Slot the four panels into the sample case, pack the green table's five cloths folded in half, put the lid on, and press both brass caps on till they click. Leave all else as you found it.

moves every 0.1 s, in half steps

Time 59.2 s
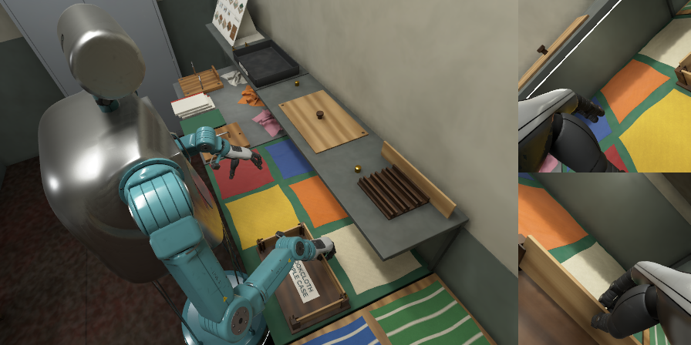C547 R524749373508600503591491540000t514539624i520555625m502554625e459675305 L461712447500600500406500465096t515512623i521394624m504394625e367680443

R500524500
R500520500
R500516500
R500510500
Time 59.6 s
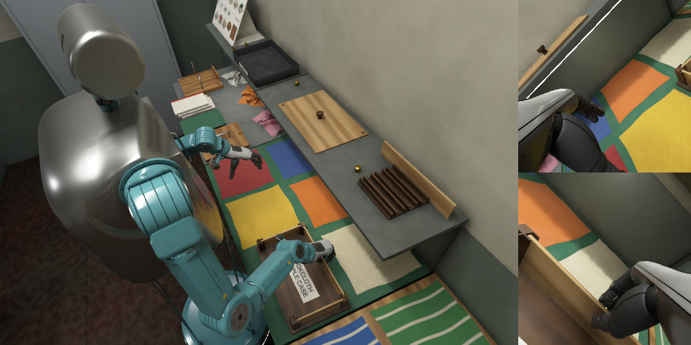C547 R524753373508600504591491540000t514539624i520555625m502554625e459676307 L461712447500600500406500465096t515512623i521394624m504394625e367680443

R500506500
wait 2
Rt503521492i500487495m502492496
Rt501507498i500496499m501497499
Rt500499500i500501500m500501500
Rt500499500i499501500
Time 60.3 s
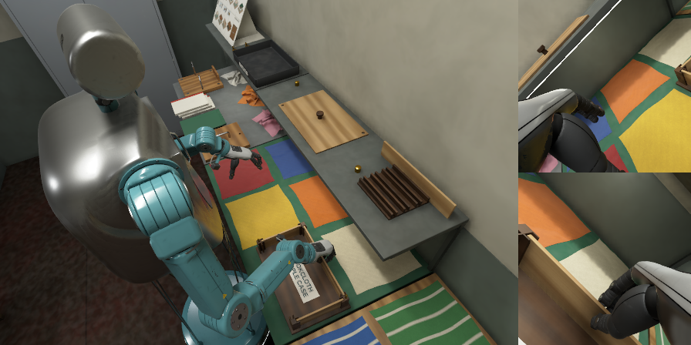C547 R524753373508600504591491540003t514537625i520556625m503555626e459676308 L461712447500600500406500465096t515512623i521394624m504394625e367680443

Rt500499500i499502500m499502500
Rt500498500i500502500m499502500
Rt500495500i500506500m500507500
Rt501494500i501506500
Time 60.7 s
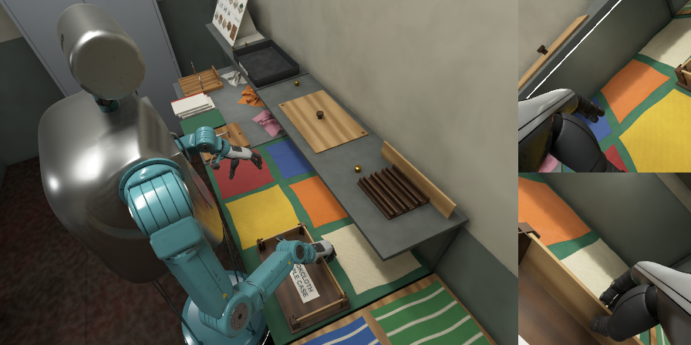C547 R524753373508600504591491540010t514534625i520560625m502559626e458676308 L461712447500600500406500465096t515512623i521394624m504394625e367680443

Rt501496500m502505500
Ri501501501
hold
Ri500499500
hold
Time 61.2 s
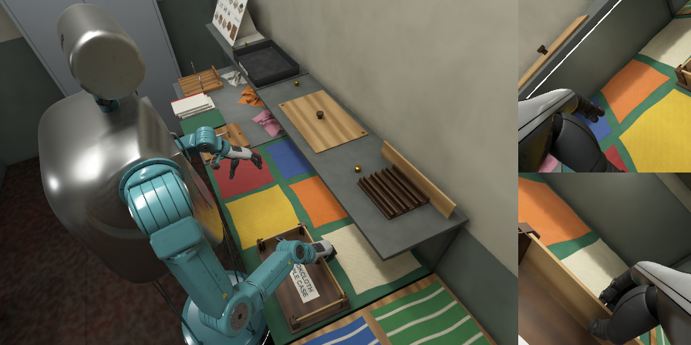C547 R524753373508600504591491540016t515531625i521562626m504563626e458676308 L461712447500600500406500465096t515512623i521394624m504394625e367680443

hold
R500482500e508494488
R500460500
R500440500
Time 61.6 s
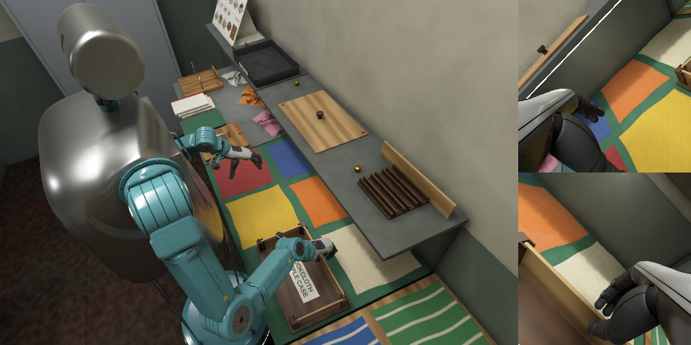C547 R524748373508600504591491540016t515531625i521562625m504563626e459675305 L461712447500600500406500465096t515512623i521394624m504394625e367680443

R499424498
R497412497500502500500
R494406496
R493402494501502497500e511480465
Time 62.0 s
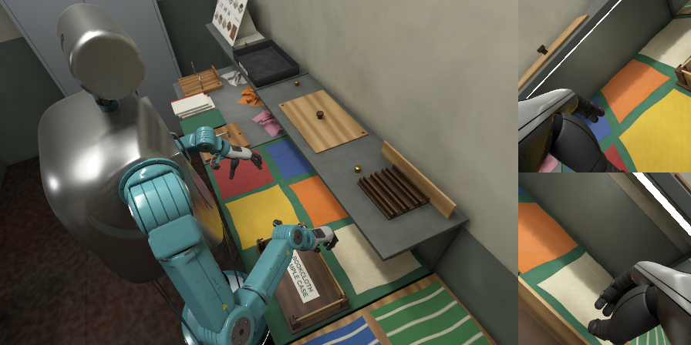C547 R523728372509600504591490539016t515531625i521562625m504563626e461672298 L461712447500600500406500465096t515512623i521394624m504394625e367680443

R492404492501504497500e510480468
R492404490501504497500e509482475
R492402492501504497500e511484480
R495404493502504495500e518486486
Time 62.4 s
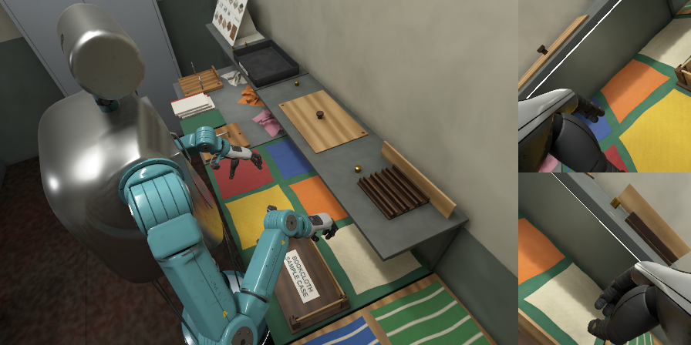C547 R521707370512599505592487537016t515531625i521562625m504563626e463668292 L461712447500600500406500465096t515512623i521394624m504394625e367680443

R498404496e525486492
R504402498501502497500e530488500
R507402501501502497500e536488509
R510404502500502496500e543490515
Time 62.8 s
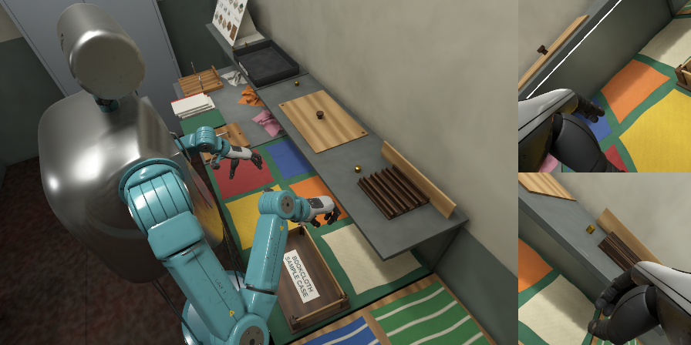C547 R522686370515599506592484535016t515531625i521562625m504563626e469665292 L461712447500600500406500465096t515512623i521394624m504394625e367680443

R513404505500500496500
R516404506500500496500
R523406508501500497500
R539418516501500497500
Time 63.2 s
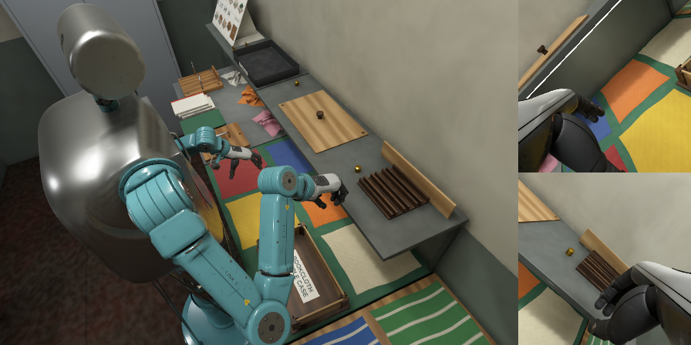C547 R526666372518598507592481535016t515531625i521562625m504563626e480662298 L461712447500600500406500465096t515512623i521394624m504394625e367680443

R559432523
R577458528
R587480533501500502500
R593494535499498503500
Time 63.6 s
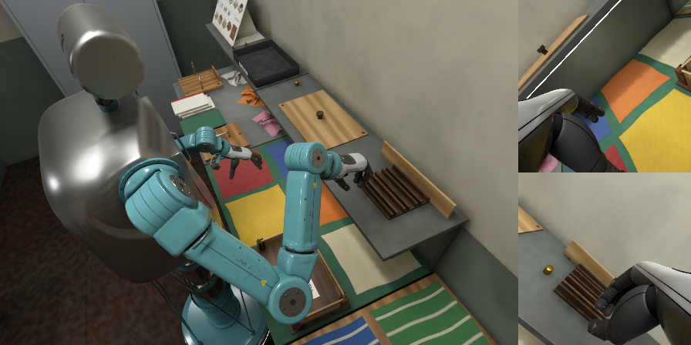C547 R543658378517598506592482535016t515531625i521562625m504563626e493658309 L461712447500600500406500465096t515512623i521394624m504394625e367680443

R593500535499498503500
R593504535499500503500
R593504535
R595504534500500500500
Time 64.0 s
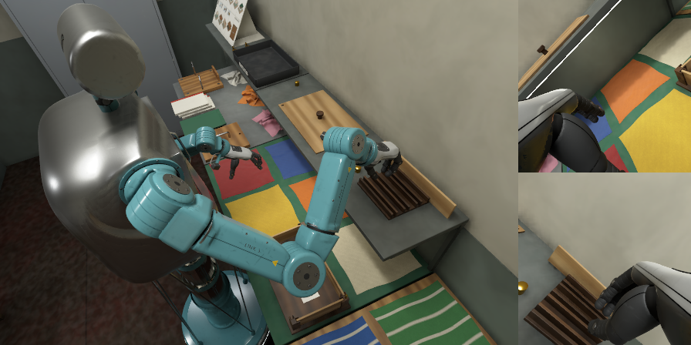C547 R563658385514599505592485536016t515531625i521562625m504563626e500653319 L461712447500600500406500465096t515512623i521394624m504394625e367680443

R595506534499500503500
R593506535
R593506535500498500500
R582510531500498500500
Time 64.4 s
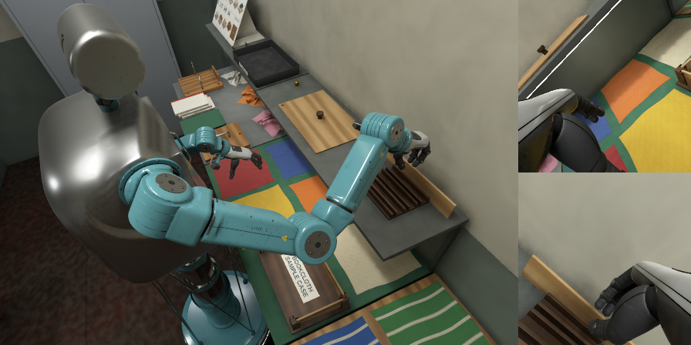C547 R583659393511599505592488537016t515531625i521562625m504563626e507645332 L461712447500600500406500465096t515512623i521394624m504394625e367680443

R569516525500500500500
R543526515
R519532505
R504536500
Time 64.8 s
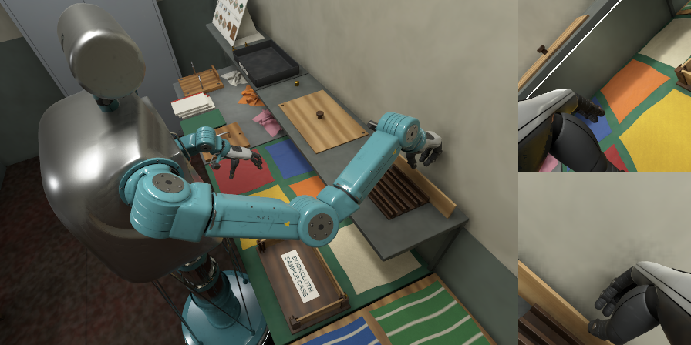C547 R590664395511599505592488537016t515531625i521562625m504563626e510640339 L461712447500600500406500465096t515512623i521394624m504394625e367680443

R500534500
R500532500
R500532500
R500528500
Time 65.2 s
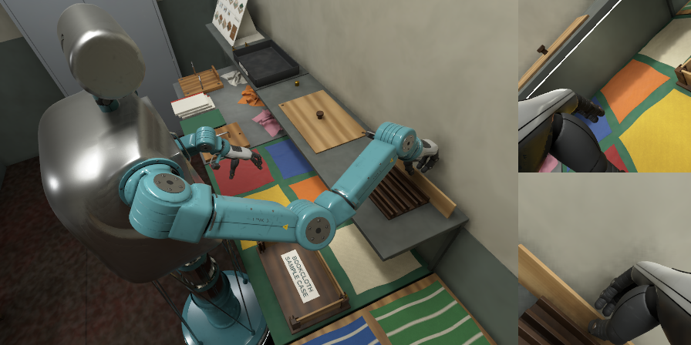C547 R590671395511599505592488537016t515531625i521562625m504563626e508643339 L461712447500600500406500465096t515512623i521394624m504394625e367680443

R499524498
R500518500
R500512500
R500506500
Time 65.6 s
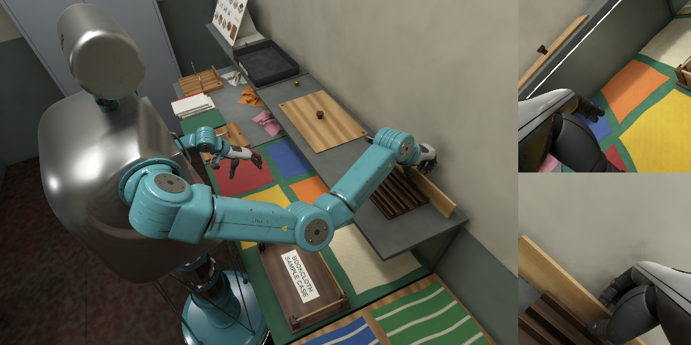C547 R590674395511599505592488536016t515531625i521562625m504563626e507644339 L461712447500600500406500465096t515512623i521394624m504394625e367680443

hold
hold
R503500501t500504500i500497500m500496500
R504500500t500506500i500495500m500494500
Ri500495500
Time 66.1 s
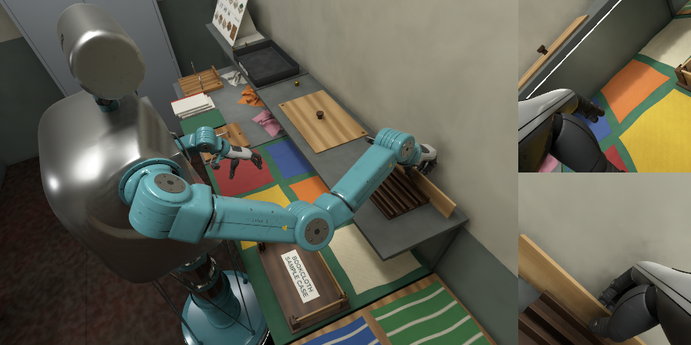C547 R591674395512599505592488536008t515535625i521559626m504559626e507644339 L461712447500600500406500465096t515512623i521394624m504394625e367680443

Rt500506500i500495500m500494500
Rt500505500i500495500m500494500
Rt500502500i500494500m500494500
Rt501506498i500496499m500497498
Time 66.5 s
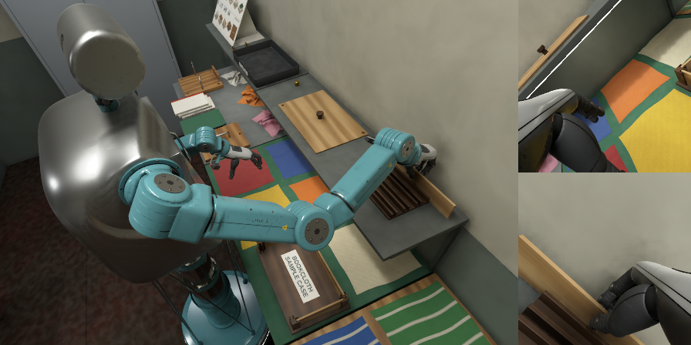C547 R591674395512599505592487536003t515536626i521554626m504554627e507644339 L461712447500600500406500465096t515512623i521394624m504394625e367680443

Rt502518493i499491496m501495496
Rt504529487i499486492m501492494
R501500502t504530486i499483492m501490495
Ri499482492
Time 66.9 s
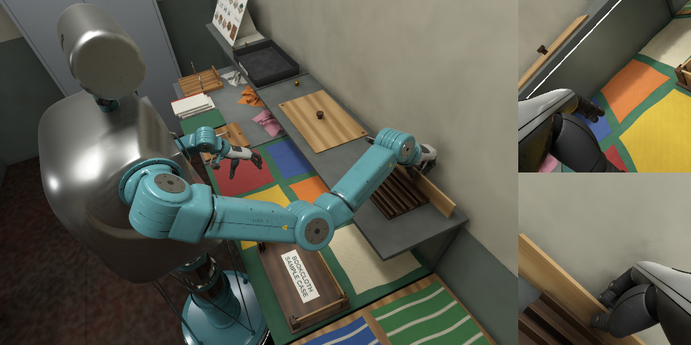C547 R591674395511599505592488536000t516540624i523554625m505555626e507644339 L461712447500600500406500465096t515512623i521394624m504394625e367680443

Ri498482492m500489495
R500492500
R500486500
R500480500
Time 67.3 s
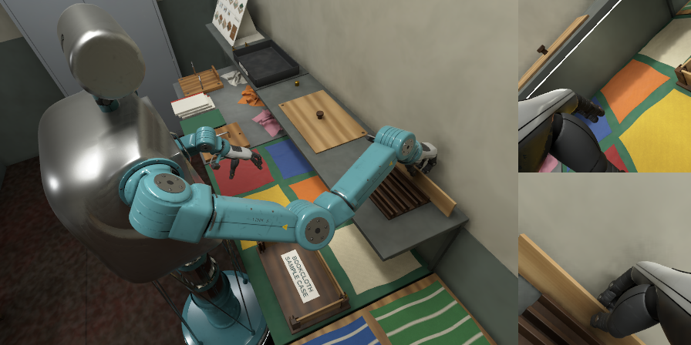C547 R591672396512599505592487537000t515539624i522554625m504555626e508643339 L461712447500600500406500465096t515512623i521394624m504394625e367680443

R500474500
R500466500
R499458498
R497456497
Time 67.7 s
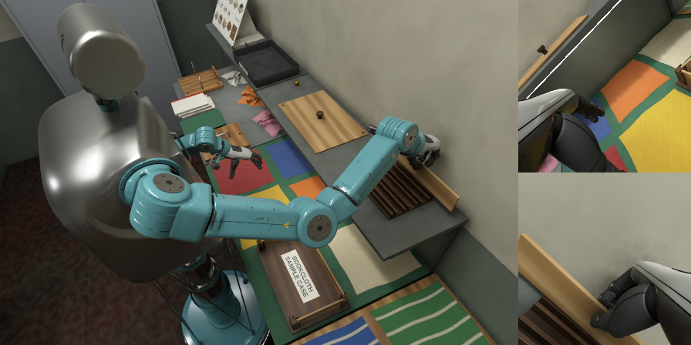C547 R591665395512599505592487536000t515539624i522554625m504554626e509641339 L461712447500600500406500465096t515512623i521394624m504394625e367680443

R488458496
R462468488e498510470
R434480476e489530448
R415494468500500500500
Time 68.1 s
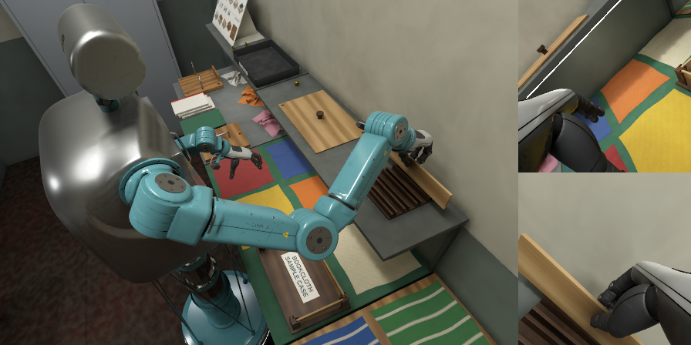C547 R581659392512599505592487536000t515539624i522554625m504554626e508643333 L461712447500600500406500465096t515512623i521394624m504394625e367680443

R407502465
R405508464499500498500
R405508464
R402508463500502500500
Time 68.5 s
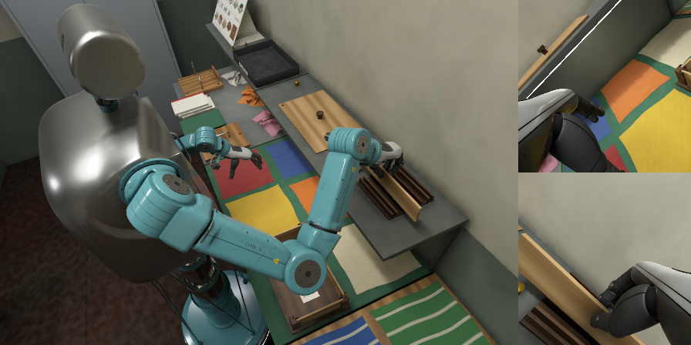C547 R560660384514599505592485536000t515539624i522554625m504554626e501653320 L461712447500600500406500465096t515512623i521394624m504394625e367680443

R402508463
R405510464500500500500
R405510464500500500500
R407520465
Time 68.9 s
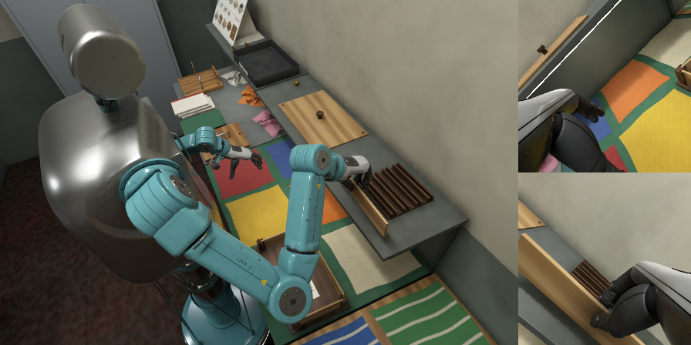C547 R540662377516599506592483535000t515539624i522554625m504554626e492658309 L461712447500600500406500465096t515512623i521394624m504394625e367680443

R413532467500500500500
R423554472501500502500
R438572476
R456588484499500503500e437512453
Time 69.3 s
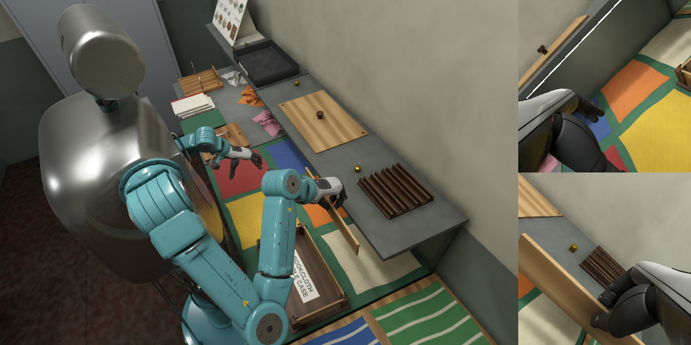C547 R525674371515599506592483535000t515539624i522554625m504554626e479663297 L461712447500600500406500465096t515512623i521394624m504394625e367680443

R469596489497500503500e443508461
R476598490498500505500e445510471
R475598491e447510477
R469596489499500503500e448508479
